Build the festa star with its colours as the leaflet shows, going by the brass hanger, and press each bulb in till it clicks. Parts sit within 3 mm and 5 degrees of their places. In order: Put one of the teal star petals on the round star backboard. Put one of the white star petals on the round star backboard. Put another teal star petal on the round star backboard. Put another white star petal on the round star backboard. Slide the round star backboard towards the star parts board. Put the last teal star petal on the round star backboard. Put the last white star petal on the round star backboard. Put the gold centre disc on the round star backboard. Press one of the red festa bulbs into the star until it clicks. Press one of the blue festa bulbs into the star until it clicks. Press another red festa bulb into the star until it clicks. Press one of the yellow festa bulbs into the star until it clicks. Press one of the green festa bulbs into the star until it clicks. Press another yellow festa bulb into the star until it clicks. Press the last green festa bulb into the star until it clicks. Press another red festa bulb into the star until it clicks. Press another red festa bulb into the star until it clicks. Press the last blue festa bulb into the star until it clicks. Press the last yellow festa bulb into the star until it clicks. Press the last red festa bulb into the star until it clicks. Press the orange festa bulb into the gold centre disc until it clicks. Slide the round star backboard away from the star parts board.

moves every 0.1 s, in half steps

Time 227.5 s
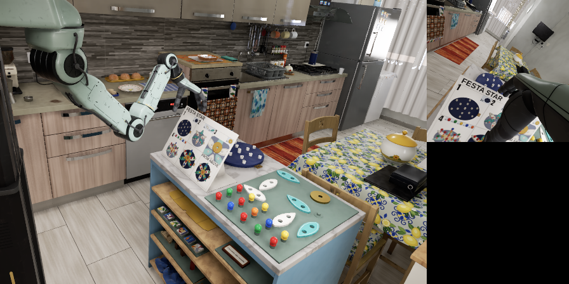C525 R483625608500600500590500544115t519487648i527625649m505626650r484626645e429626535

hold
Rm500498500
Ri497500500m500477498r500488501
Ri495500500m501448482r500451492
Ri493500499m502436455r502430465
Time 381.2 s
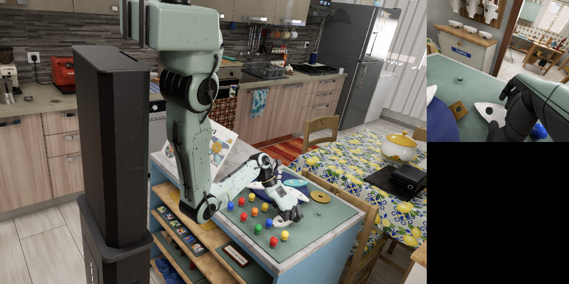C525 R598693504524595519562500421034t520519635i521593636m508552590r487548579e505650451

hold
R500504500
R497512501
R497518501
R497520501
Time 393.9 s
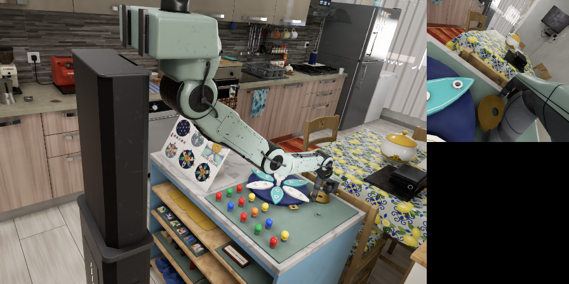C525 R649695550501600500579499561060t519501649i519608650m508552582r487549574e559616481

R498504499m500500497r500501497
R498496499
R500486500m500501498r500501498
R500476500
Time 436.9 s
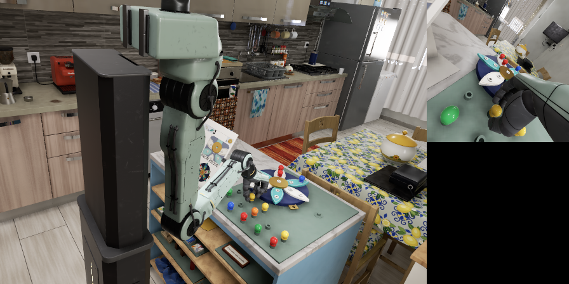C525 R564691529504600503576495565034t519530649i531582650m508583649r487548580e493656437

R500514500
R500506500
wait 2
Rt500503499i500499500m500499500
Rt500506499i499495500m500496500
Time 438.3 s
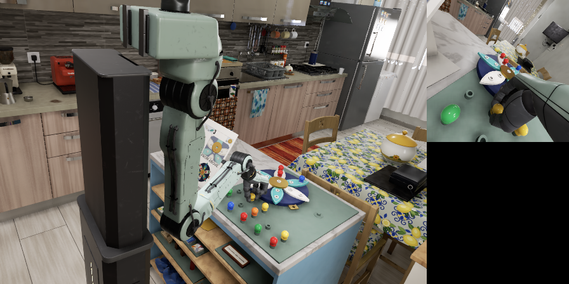C525 R564692530504600503576495565016t519538649i531572650m508573650r487548580e492656437

Rt501506498i499496499m500499499
Rt501514496i499492499m500498498r500500497
Ri499493499r500500496
R500492500t501513497i499493498m500496498
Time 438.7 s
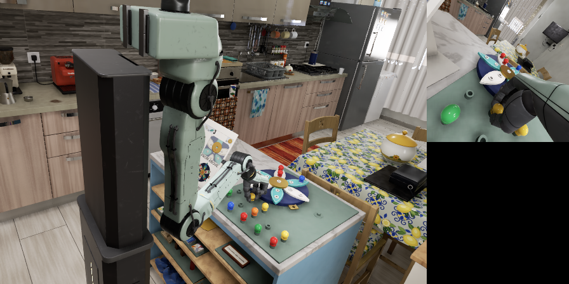C525 R564692530504600503576495565014t519539648i531571650m508573649r487549577e492656437

R500482500t502513497m500495498r500500497
R500474500i499492497r500500497
R500466500r500500497
R500454500r500501497
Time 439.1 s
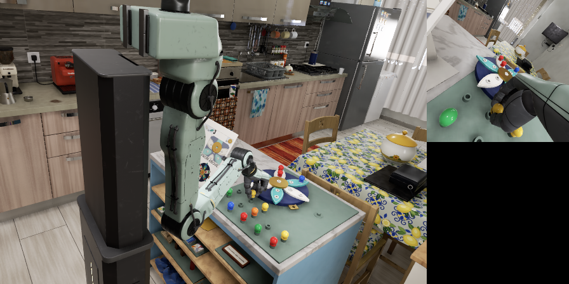C525 R564687529504600503576495565013t519540649i532571650m508572649r487549573e493656438

R505446503i498493498r500501497
R527446518500490500500t502514496r500501497
R550454533499480502500t502515496i498492498m499494498r500501497
R570472547499474502500t503516495i498490497
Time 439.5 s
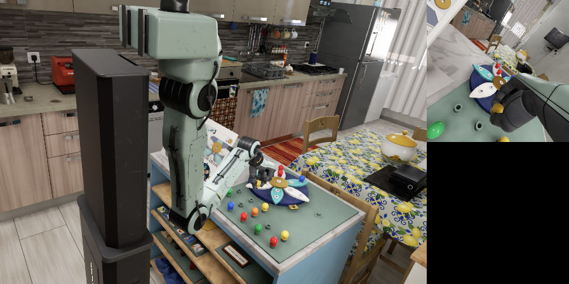C525 R569675533504600503570495571013t519540649i531571650m508572649r487550569e500655446

R580488556500468500500t503517494i498489496m499493497r500501498
R584494558502466501500m500493497r500501499
R585496557503468499500
R585498557501468498500
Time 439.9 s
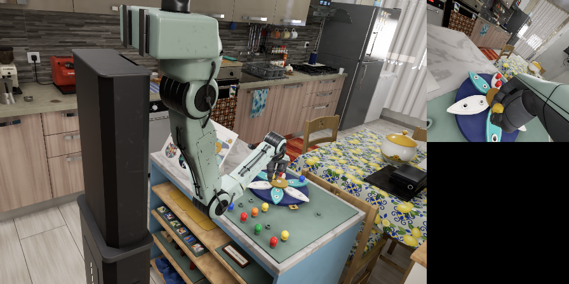C525 R587673546502600504551496586012t519540648i531571650m508572649r487551568e517649460

R583500556501468498500
R578500552503470499500
R570502549503472499500
R564506545501474498500
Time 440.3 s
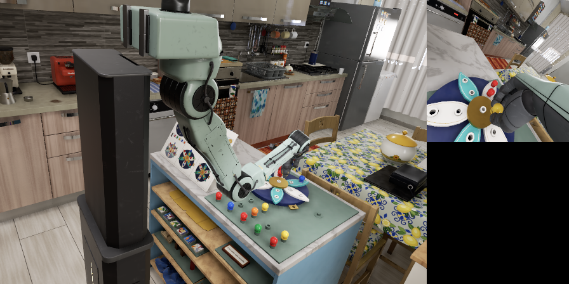C525 R605674558501600504528496596012t519540648i531571650m508572649r487551568e536638472

R555510539501478498500
R548518532503482499500
R532530521503488499500
R517536511501494498500
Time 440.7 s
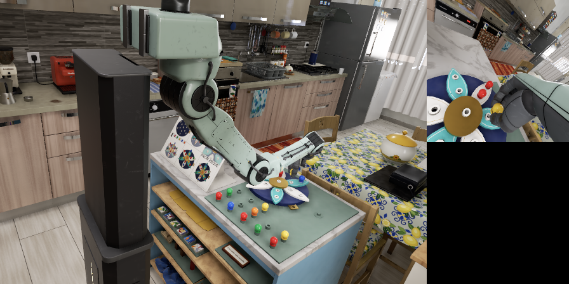C525 R615678565500600505514495599012t519540648i531571650m508572649r487551568e548627479

R507532504
R501522503501500498500
R497514501
hold
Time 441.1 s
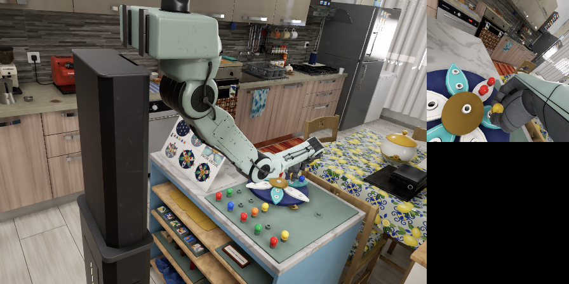C525 R616683566500600505513495599012t519540648i531571650m508572649r487551568e549626480

hold
hold
R498502499
R498504499
R500506500
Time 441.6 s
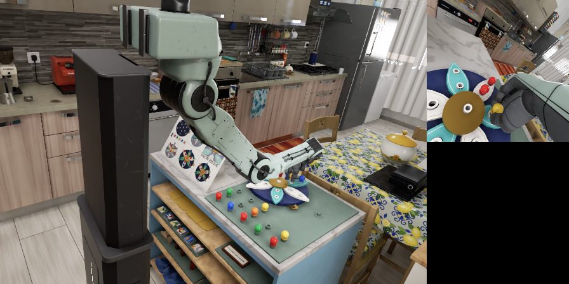C525 R616683566501600505513495599012t519540648i531571650m508572649r487551568e549626480

R500508500
R500508500
R500508500
Rt503517495i497488496m500494498
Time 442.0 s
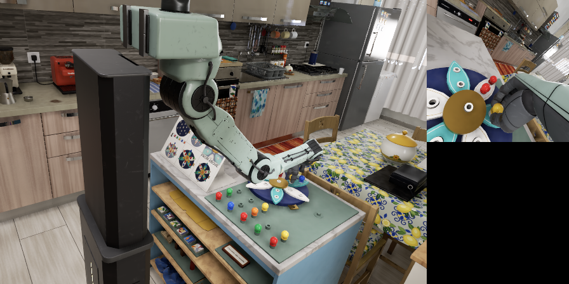C525 R616685566501600505513495599012t519540648i531571650m508572649r487551568e549626480

hold
hold
R498508499
R498516499
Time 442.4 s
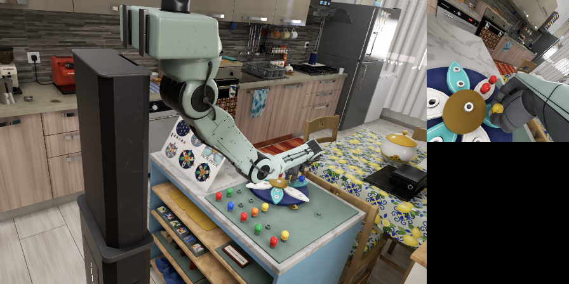C525 R616686566501600505513495599012t519540648i531571650m508571649r487551568e549626480

R500522500
R501526498t502515496i498489496m500496498
R499532497t503517495i498488496m500495498
R498536499
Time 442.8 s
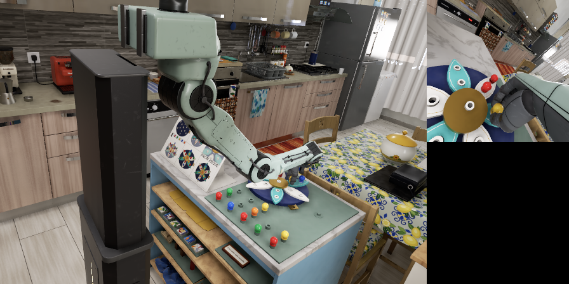C525 R616687566501600506513494599012t519540648i531571650m508571649r487551568e549625480

R498536499t502518494i498491497m500494497
R498534499
R498522499
R498510499
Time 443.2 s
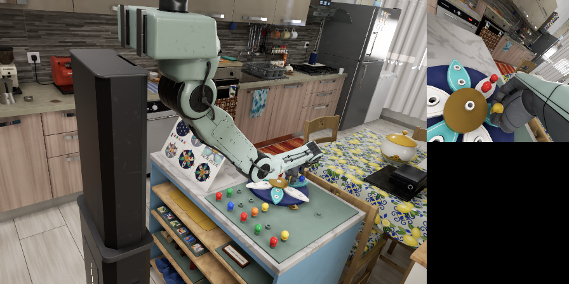C525 R616687566501600505513495599012t519541648i531571650m508571649r487551568e549625480

R498502499
R498496499
R498494499
Rt501512497i498493498m500496499
Rt502514496i498492497m500495498
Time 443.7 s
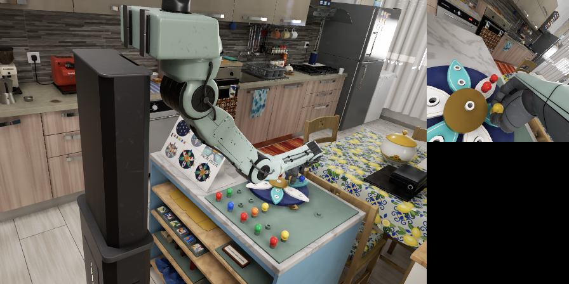C525 R616687566500600505513495599012t519540648i531572650m508572649r487551568e549626480

Rt502516496i498491497m499494498
Rt501512497i499492498m500495498
R500498500t500504499i500497499m500498499
Rt500499500i499500500m501500500
Ri499501500m500501500
R500494500t500499500m500501500
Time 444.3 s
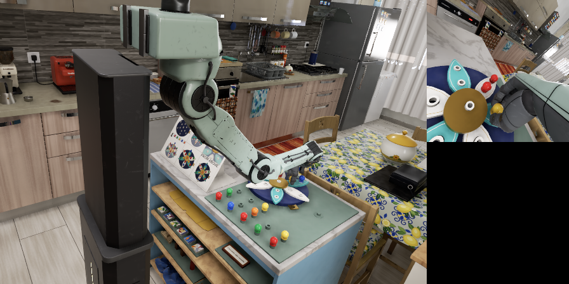C525 R616687566501600505513495599015t519539649i531573651m508573650r487551568e549626480

R500484500i500501500m500501500
R498472499t500497499i500503499m500503499
R497458498t501494499i500508499m500506499r500499503
R489450495500502500500t501492499i499509499m500508499r500498507
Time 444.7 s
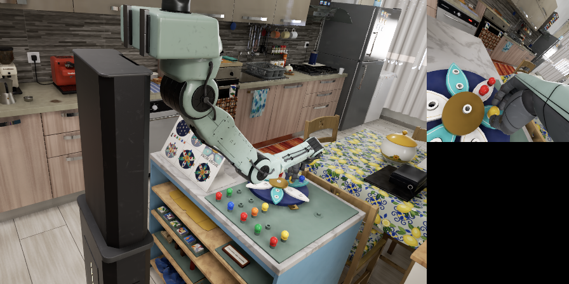C525 R616681566501600505513495599023t519535648i531577650m508577649r487551568e548627479

R468468486500508500500t500495500i500506500m500506500r500497508
R448488480500512500500i500501500m500502501r500499507
R435500476499516502500r500500505
R425502472499518502500r500500503
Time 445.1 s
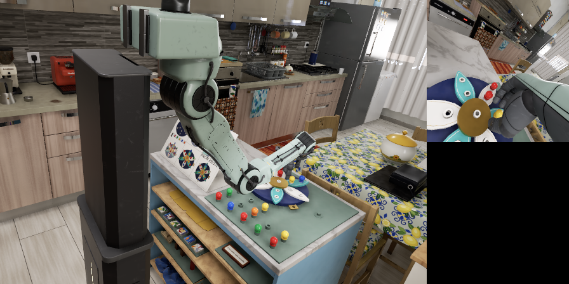C525 R606676562501600505522495597034t519530648i531583650m508583650r487549578e538636474

R419502467499520502500m500499500r500500502
R411502464499522502500
R405504463499522502500
R401504460499524502500
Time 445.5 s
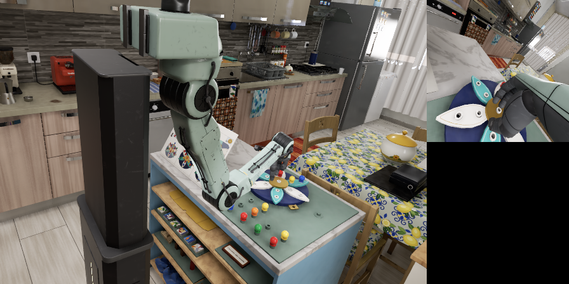C525 R586676554502600505538494592034t519530648i531582650m508582650r487549579e520648464

R400502462499524502500
R400502462497524501500
R403504462497524501500
R403504462499524502500
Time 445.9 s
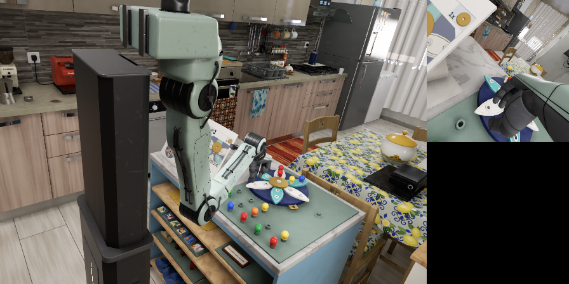C525 R565676546503600505555494584034t519530648i531582650m508582650r487549579e503654451

R403504462499522502500
R411508464499520502500
R423512470499518502500
R441522477499514502500
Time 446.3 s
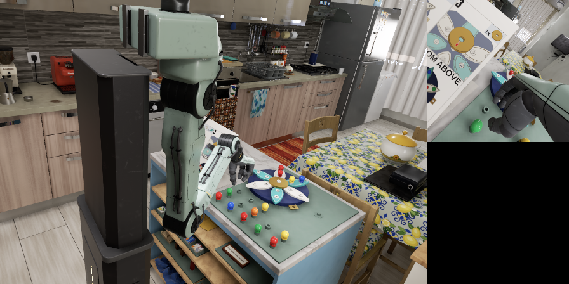C525 R545677538504600505568494573034t519530648i531582650m508582650r487549579e493656438

R460528485499510502500
R478528493
R492522497
R500512500
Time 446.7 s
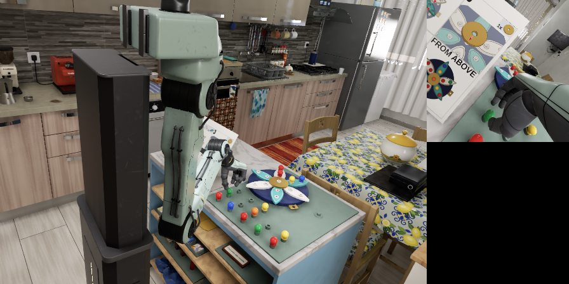C525 R539683536504600504571495570034t519530648i531582650m508582650r487549579e491656433

hold
hold
hold
R498516499
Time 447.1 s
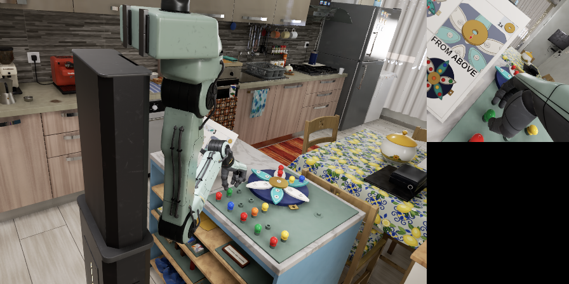C525 R540683536503600504571495570034t519530648i531582650m508582650r487549579e491656433

R498530499
R500534500
R500534500
R500524500
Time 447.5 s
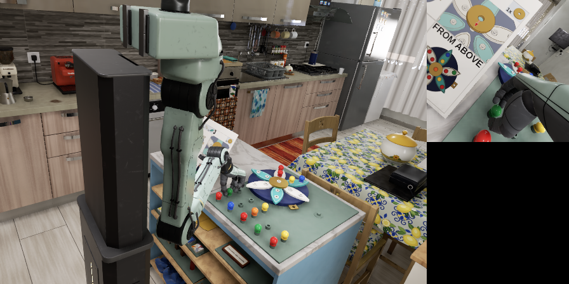C525 R539691536503600504571495570034t519530648i531582650m508582650r487549579e490656431

R500514500
hold
R500502500
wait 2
Rt500502500i500497500m500496500
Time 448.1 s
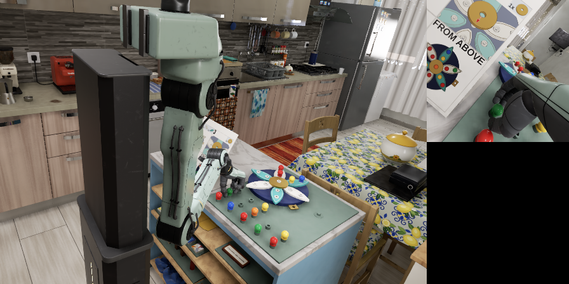C525 R539692536503600504571495570033t519530648i531582650m508582650r487549579e490655430

Rt500504500i500495500m500495500
Ri500495500m500495500
Rt500504500i500495500m500494500
Rt500503500i500495500m500495500
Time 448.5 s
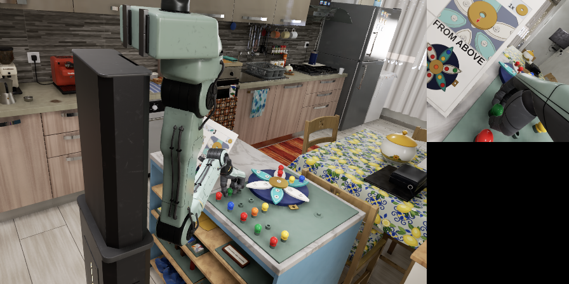C525 R539692536503600504571495570022t519534648i531576650m508575650r487549579e490655430

Rt500503500i500495500m500494500
Rt500503500i500495500m500494500
Rt500504500i500495500m500494500
Rt500499500i500494500m500500499
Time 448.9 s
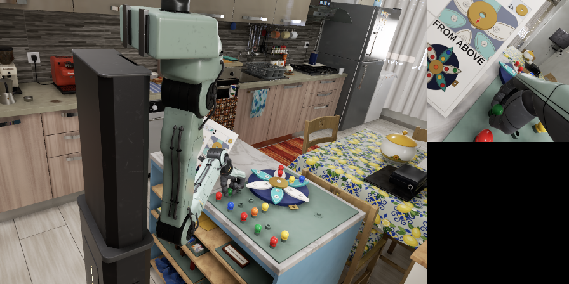C525 R539692536503600504571495570015t519536649i531571651m508570651r487549579e490655430

Rt500504499i499498499m500497498
Rt501511497i499496498m499494497r500500497
Rt501514496i499496497
R500496500i499495498r500500496
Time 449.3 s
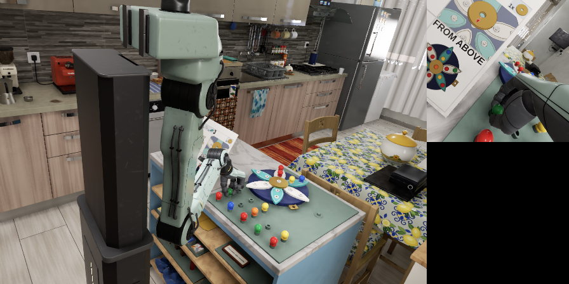C525 R539692536503600504571495570013t520538648i531570650m508569650r487549577e490655430

R500488500t501512497i499494498m500494498r500500497
R500478500r500500497
R500470500r500500497
R502460501m500493497r500501497
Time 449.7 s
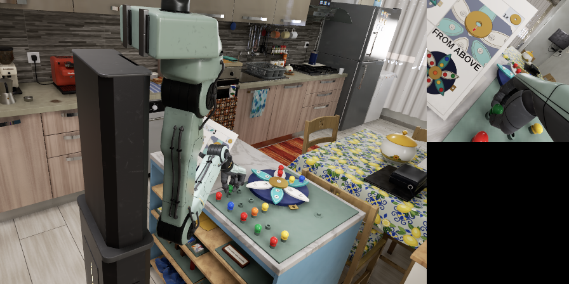C525 R539687536503600504571495570013t520538648i531570650m508569650r487549573e490656431

R506450502
R525448509498494499500r500501497
R552454520497484501500
R572464533499474502500t501513496i498493498r500501497
